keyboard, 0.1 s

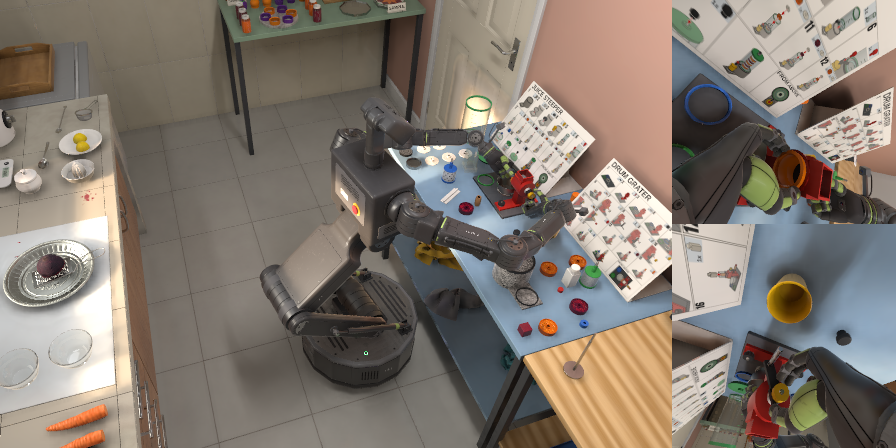R 739 1454 1541, -14 3 99, -19 98 -5, 34, tips 15 22 124, 24 71 125, 6 71 125, -10 40 66, -21 39 59. L 705 1454 1651, 31 2 -95, -70 -67 -24, 50, tips 13 -15 124, 24 -79 126, 8 -80 125, -10 -43 56, -22 -42 51. Base. Camera 1569, 0 72 69, 100 0 0

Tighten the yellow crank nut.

R> i2 l6 L> x15
